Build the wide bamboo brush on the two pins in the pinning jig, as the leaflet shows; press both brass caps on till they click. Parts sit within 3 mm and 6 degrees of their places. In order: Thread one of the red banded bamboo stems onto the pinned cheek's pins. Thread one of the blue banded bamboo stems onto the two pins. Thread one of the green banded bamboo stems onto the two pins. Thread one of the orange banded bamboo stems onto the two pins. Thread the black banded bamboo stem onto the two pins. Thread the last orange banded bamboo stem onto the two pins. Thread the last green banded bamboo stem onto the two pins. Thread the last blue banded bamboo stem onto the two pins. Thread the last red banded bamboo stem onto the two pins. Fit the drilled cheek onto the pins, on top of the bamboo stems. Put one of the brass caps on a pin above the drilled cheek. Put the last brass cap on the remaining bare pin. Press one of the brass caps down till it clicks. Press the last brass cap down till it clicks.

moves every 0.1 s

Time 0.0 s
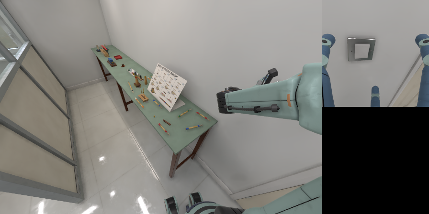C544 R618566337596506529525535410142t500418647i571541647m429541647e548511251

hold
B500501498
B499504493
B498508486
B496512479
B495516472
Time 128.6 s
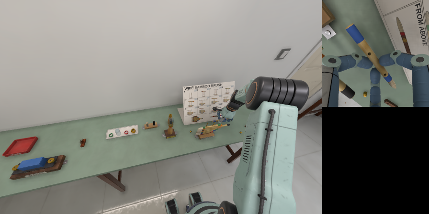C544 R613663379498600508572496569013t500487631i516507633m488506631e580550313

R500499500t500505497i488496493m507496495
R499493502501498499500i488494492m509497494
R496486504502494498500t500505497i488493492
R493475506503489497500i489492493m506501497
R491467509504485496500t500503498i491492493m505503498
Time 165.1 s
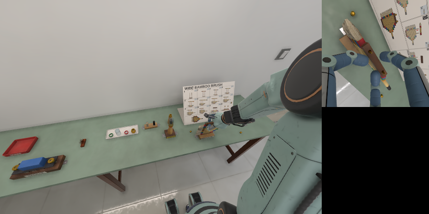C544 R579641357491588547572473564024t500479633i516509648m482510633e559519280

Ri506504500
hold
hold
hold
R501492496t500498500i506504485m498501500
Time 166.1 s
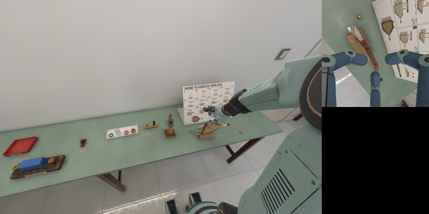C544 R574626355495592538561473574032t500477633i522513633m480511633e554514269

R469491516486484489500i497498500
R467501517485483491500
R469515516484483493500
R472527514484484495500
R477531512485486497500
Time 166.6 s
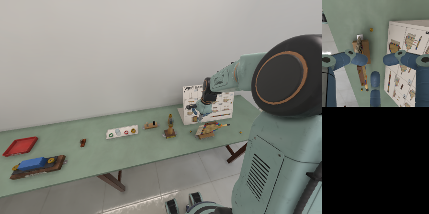C544 R558633362502600509532491594030t500477633i520511633m480512633e551520283

R482529509487490498500
R488522505491493499500
R493515503494496499500
R497507501
hold
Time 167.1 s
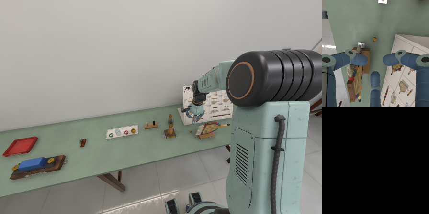C544 R553641364504600496523503597030t500477633i520511633m480512633e549528297

R500500500
hold
R500501500
R500506500
R501514500500499500500
R501523499
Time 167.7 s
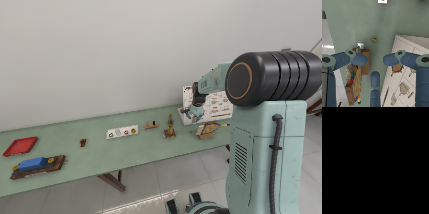C544 R553644364504600496522503597030t500477633i520511633m480512633e549529298

R502530498
R502533498
R502533499
R502534499
R502534498
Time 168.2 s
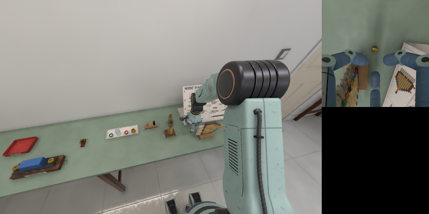C544 R554662363504600496522503597030t500477633i520511633m480512633e550537307

R502532498
R502529498
R501522499
R500515499
R500507500
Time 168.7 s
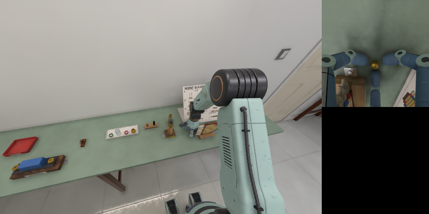C544 R555676363504600497522502597030t500477633i520511632m480511633e550544314

R501503499500500501500
hold
hold
Rt500504500i497499501m504498500
hold
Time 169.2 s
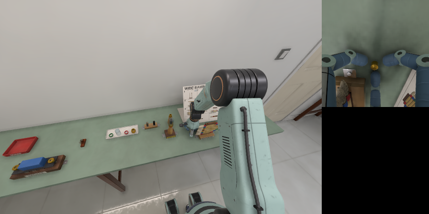C544 R555676363503600497522502598029t500477632i520511631m480511632e551544314

Rt500504500i497498501m504498500
Rt500503500i497498501m504498500
Rt500503500i497498501m504498500
Rt500503501m503498501
Rt500503501i497498502m503498501
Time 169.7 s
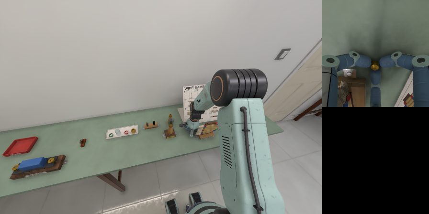C544 R555676363503600497522502598016t500484632i514508631m487508632e551544314

Rt500503501m503498501
Rt500504500i497498501m504497500
Rt500504500i497498501m504497500
Rt500499500i500500501m500499500
Rt500503497i494497496m506497495
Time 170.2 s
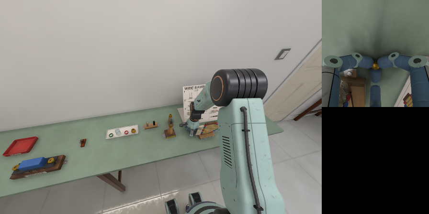C544 R555676363503600497522502598009t500487633i512506632m490506633e551544314

Rt500508494i488494491m512493490
Rt500512491i484491487m516491486
R500501500t500511493i485492489m515491488
R500495500
R500488500
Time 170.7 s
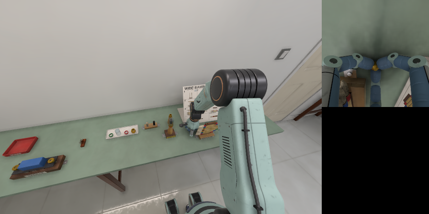C544 R555676363503600497522503598006t500488630i510506631m491506631e551544313

R500480500
R499475500
R499477501
R500484501
R500492500
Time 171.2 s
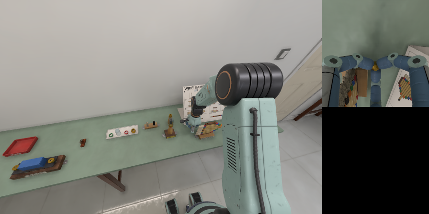C544 R555665363503600497522503598006t500488630i510506631m492506631e550538308

R500497500
hold
hold
R500494502502502500500
R501487504504505500500
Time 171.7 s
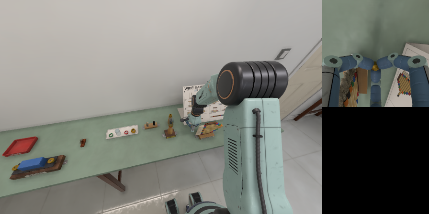C544 R555662363503600499524501597006t500488630i510506631m492506631e550537307

R502477506506508500500
R503469508509511500500
R504461510511515501500
R504455511513517502500
R505455511513518503500t500510494i485492487
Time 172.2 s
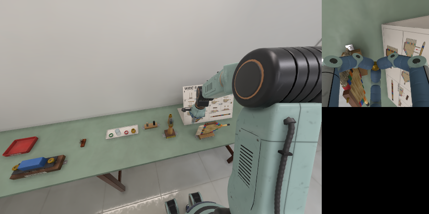C544 R557642369503598518549483586006t500488630i510506631m492506631e551526294

R506457510513519504500
R507463507511521505500
R508470503508522506500
R510478500505522507500
R511485497503522507500
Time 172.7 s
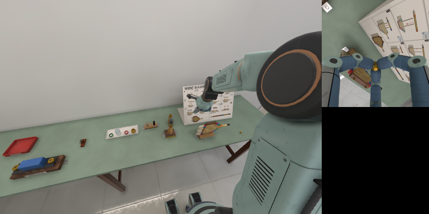C544 R561625372503595532581479555006t500488631i510506631m492506631e551519281

R511490495502523506500
R511494492500523506500
R512498489498523506500
R513503486496523506500
R513508484494522506500
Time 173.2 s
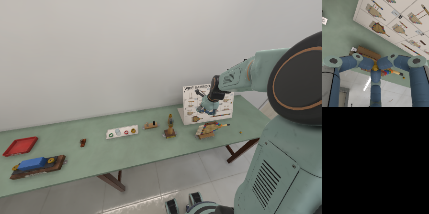C544 R568624366505596527598490516006t500488631i510506631m492506631e552517277

R514512481492521505500
R514516478490521504500
R514518476489520503500
R512517478489518502500
R510515482491515501500
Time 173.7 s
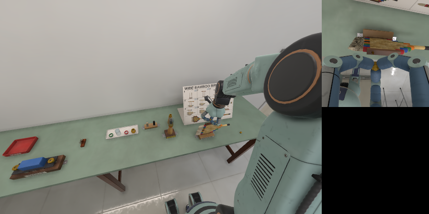C544 R575633353506600506598496479006t500488631i510506631m492506631e555519282

R508511487493511500500
R505507492495507500500
R502504496
hold
Rt500509495i485491487m513490489
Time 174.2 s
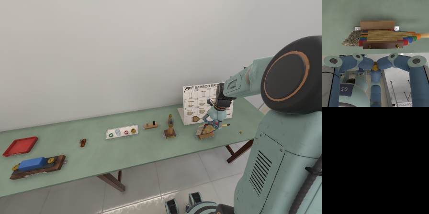C544 R577636350506600500595494471006t500488631i510506631m492506631e556520284

hold
R499499501
R496500506501500501500
R493501511501500502500
R493504512501500503500
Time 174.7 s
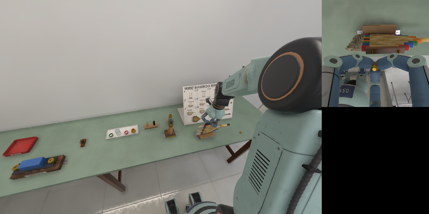C544 R575636353504600501596496471006t500488632i510505630m491504631e556521285

R494506510
R497506506t500511493i486492488
R499506501500500501500
R500506499
R500505500
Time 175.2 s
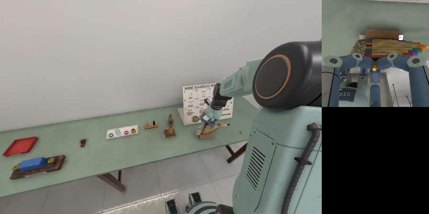C544 R574639355502600501596498471006t500488632i510505630m491504631e556523289

R500505500
R500504500
R500503500
hold
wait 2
Rt500506496i493496495m507496495
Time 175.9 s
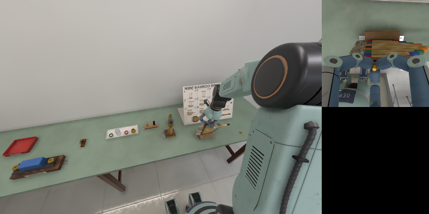C544 R574641355502600501596498471006t500488632i510505630m491504631e556523290

Rt500501500i499500500m501500500
Rt500498500i502501500m498501500
Rt500496500i503502500m497501500
Rt500490500i508505500m490505500
Rt500489500i509506501m489506500
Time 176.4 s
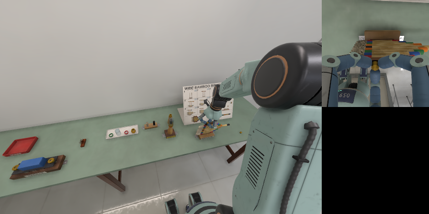C544 R574641355502600501596498471015t500483632i514507631m487507631e556523290

Rt500494501i507504502m492505501
Ri503502501m497502501
hold
hold
R500496500i500500501
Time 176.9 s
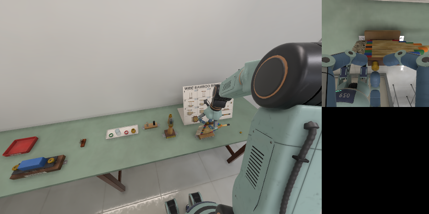C544 R574641355502600501596498471030t500477633i520511632m480511632e556523290

R500490500
R500487500
R500487500
R500490500
hold
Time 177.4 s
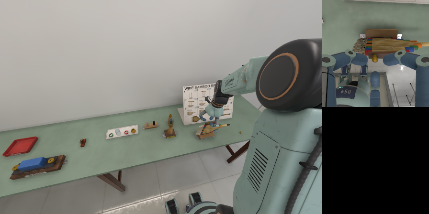C544 R574635355502600501596498471030t500477633i520511633m480511632e556522287

hold
hold
R506495500502500499500
R515489500505500499500
R528487500507500499500
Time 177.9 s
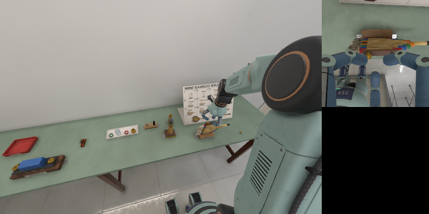C544 R578632355503600506596499471030t500477633i520511633m480511632e556520284

R540488500507500498500
R549495501505500498500
R553503502502500498500
R555508503500500498500
R555510502500500498500
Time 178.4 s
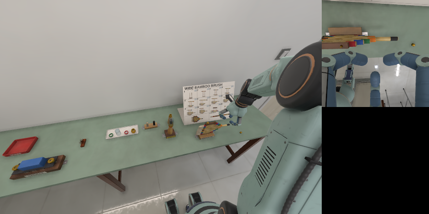C544 R606632357505599512596498471030t500477633i520511633m480511632e565522286

R554511501500500498500
R553511501
R552516502499500499500
R549522503498500499500
R544530502497500500500
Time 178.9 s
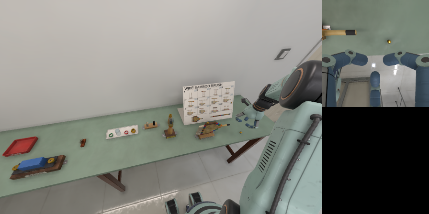C544 R634641358506599510596497471030t500477633i520511633m480511632e581532295

R539536502496501502500
R531539502495500503500
R523539501495500503500
R514532501496500502500
R508521500497500501500
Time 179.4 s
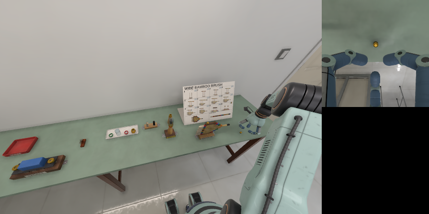C544 R647660359500600500596500471030t500477633i520511633m480511632e596551305

R503509500
hold
hold
hold
hold
R499508502
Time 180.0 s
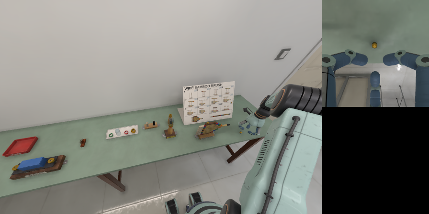C544 R648661359501600500596499471030t500477633i520511633m480511632e597553306

R498518504500500501500
R498527505
R498530506
R498524504
R499516501
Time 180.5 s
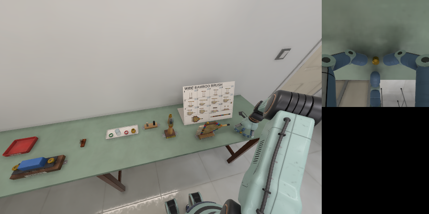C544 R647674362500600500596500471030t500477633i520511633m480511632e600561310

R500508500
hold
hold
Rt500505500i496498500m504498500
hold
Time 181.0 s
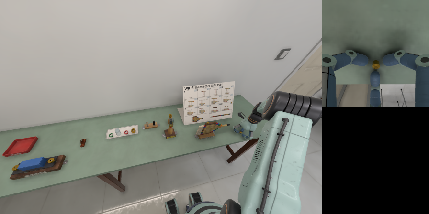C544 R647676362500600500596500471026t500479632i518511633m482510632e600562311

Ri496497500m504498500
Rt500503500i496497500m504498500
Rt500503500i496498500m504498500
Rt500503500i496498500m504498500
Rt500503500i496498500m504498500
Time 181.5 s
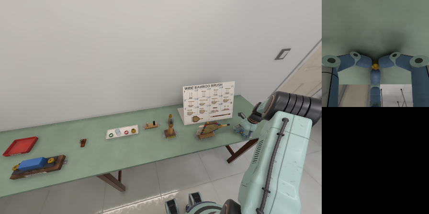C544 R647676362500600500596500471013t500485632i512507632m487507632e600562311

Rt500504500i496498500m504498500
Ri496498500
Rt500499500i499500500m500499500
Rt500504497i494496495m506496495
Rt500509494i488493490m513493490
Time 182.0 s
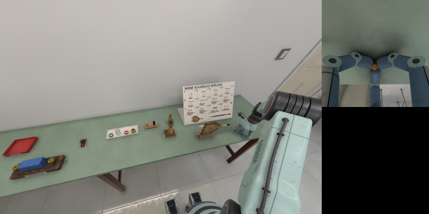C544 R647676362500600500596500471008t500487632i510505632m490506631e600562311

Rt500512491i484491486m516491486
Rt500511492m515492488
R500496500t500510493
R500490500i485492488
R500483500
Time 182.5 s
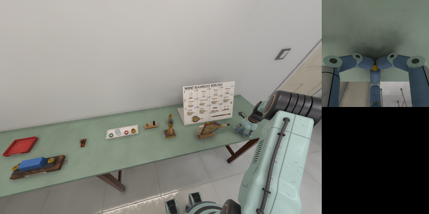C544 R647673362500600500596500471006t500488631i510505631m490505631e600561310

R500476500
R500476500
R500482500
R500489500
R500495500
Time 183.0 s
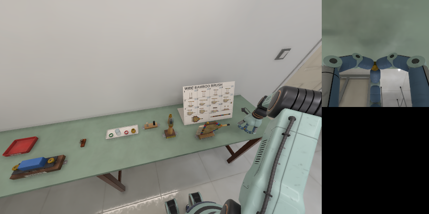C544 R647664362500600500596500471006t500488631i510505631m490505631e598555308

hold
hold
hold
R496498494502500499500
R490495488504500497500
R479489481505500496500
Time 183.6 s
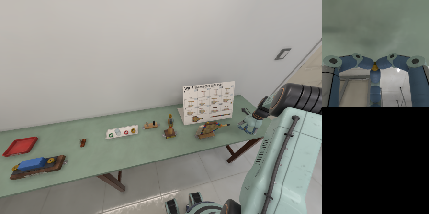C544 R645663359502600503596499471006t500488631i510505631m490505631e595551305

R470484478505500496500
R461480482504500498500
R456479488502500500500
R453479491501500501500
R452479492500500502500
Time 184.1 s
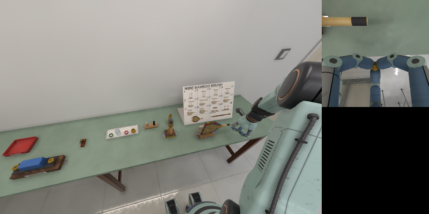C544 R624652350505599510596498471006t500488631i510505631m490505631e579532295

R453479493
R453479494500500503500
R452479496499500503500
R453480499498500503500
R457482505497500504500
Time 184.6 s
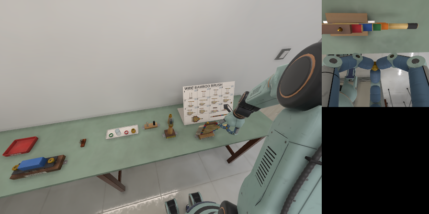C544 R597641347502600509596501471006t500488631i510505631m490505631e564522285

R463484511495500504500
R474489513495500504500
R484494510496500503500
R493498505
R498500502
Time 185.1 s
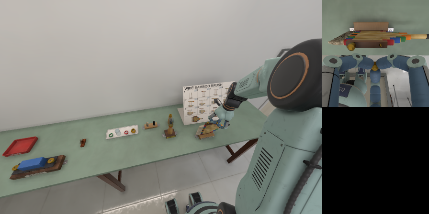C544 R585636351498600502596503471006t500488631i510505631m490505631e560522286

hold
hold
R501500507
R502501514499499499500i484493487
R502503516
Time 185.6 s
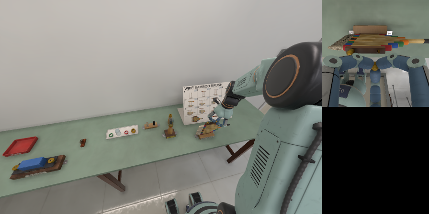C544 R585636355498600501596502471006t500488631i509505631m490505631e561523288

R502505514499500499500
R501506508499500499500
R500506503
R500506500
R500505499
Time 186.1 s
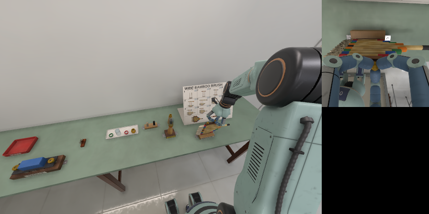C544 R585639358499600500596501471006t500488631i509505631m490506631e562526293

R500505500
R500505500
hold
hold
Rt500509494i486492489
hold
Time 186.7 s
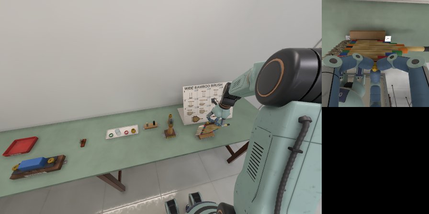C544 R585641358499600500596501471006t500488631i508506630m491505631e562526293

Rt500507496i489493492m512494491
Rt500502499i496498498m504498498
Rt500499500i500501500m499500500
Rt500497500i502502500m497501500
Rt500495500i503502499m496502500
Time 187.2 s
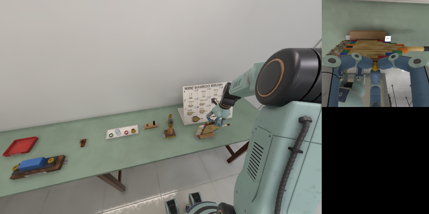C544 R585641358499600500596501471011t500486631i510507631m488507631e562526293

Rt500489501i510505500m491505500
Rt500492501i511505501m491505501
Ri508503502m494503501
Ri503501501
Rt500500501i500500501
R500499500
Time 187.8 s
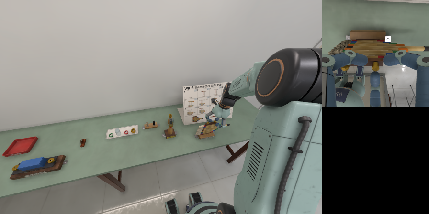C544 R585641358499600500596501471030t500477632i520512632m480511632e562526293

R500494500
R500488500
R500486500
R500488500
R500493500
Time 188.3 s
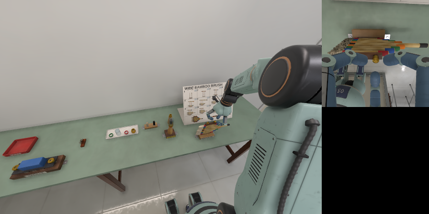C544 R585635358499600500596501471030t500477633i520512633m480511632e561525291

hold
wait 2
Rt500498502i502501502m498502503
Rt500485510i513507510m487508511
Rt500464516i531518516m469518517
Rt500450512i544525512m456525512
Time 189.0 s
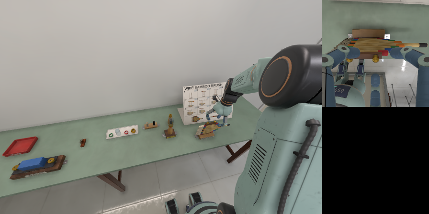C544 R585635358499600500596501471077t500453647i540523647m460523647e561524291

Rt500461504i538522504m462522503
Rt500475497
hold
Ri503502499
Rt500498500
